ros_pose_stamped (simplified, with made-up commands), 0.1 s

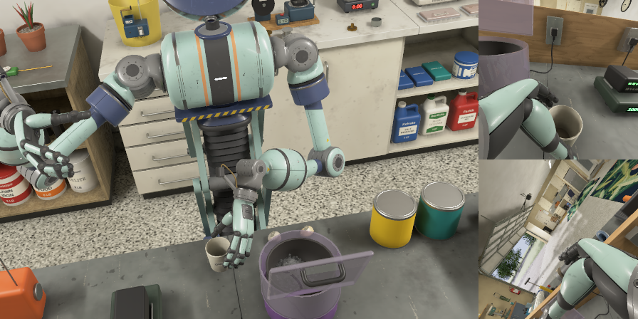R 536 -298 1442, 25 97 -3, 96 -25 -15, 96, tips 15 -12 123, 21 106 124, 4 106 125, -13 107 122. L 438 -73 964, 13 -62 -77, -98 -20 -1, 93, tips 15 7 124, 21 -101 125, 4 -101 126, -13 -101 122. Camera 1256 -70 1925, -77 7 -64, 15 98 -8
right_pose: {position: {x: 0.5362, y: -0.2976, z: 1.4417}, orientation: {x: -0.599, y: -0.393, z: -0.518, w: 0.467}}
right_gripper: {position: 0.0960}
right_thumb: {thumb_x: 0.0149, thumb_y: -0.0120, thumb_z: 0.1231}
right_index: {index_x: 0.0211, index_y: 0.1056, index_z: 0.1242}
right_middle: {middle_x: 0.0039, middle_y: 0.1063, middle_z: 0.1253}
right_ring: {ring_x: -0.0125, ring_y: 0.1067, ring_z: 0.1216}
left_pose: {position: {x: 0.4384, y: -0.0727, z: 0.9638}, orientation: {x: 0.729, y: -0.595, z: 0.263, w: 0.211}}
left_gripper: {position: 0.0933}
left_thumb: {thumb_x: 0.0152, thumb_y: 0.0071, thumb_z: 0.1241}
left_index: {index_x: 0.0209, index_y: -0.1012, index_z: 0.1253}
left_middle: {middle_x: 0.0039, middle_y: -0.1012, middle_z: 0.1255}
left_ring: {ring_x: -0.0127, ring_y: -0.1013, ring_z: 0.1215}

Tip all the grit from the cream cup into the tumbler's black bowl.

right_pose: {position: {x: 0.5361, y: -0.2977, z: 1.4416}, orientation: {x: -0.598, y: -0.393, z: -0.519, w: 0.467}}
left_pose: {position: {x: 0.4364, y: -0.0620, z: 0.9983}, orientation: {x: 0.729, y: -0.595, z: 0.263, w: 0.211}}
left_gripper: {position: 0.0935}
left_thumb: {thumb_x: 0.0153, thumb_y: 0.0072, thumb_z: 0.1241}
left_index: {index_x: 0.0214, index_y: -0.1011, index_z: 0.1253}
left_middle: {middle_x: 0.0040, middle_y: -0.1007, middle_z: 0.1254}
left_ring: {ring_x: -0.0127, ring_y: -0.1020, ring_z: 0.1214}
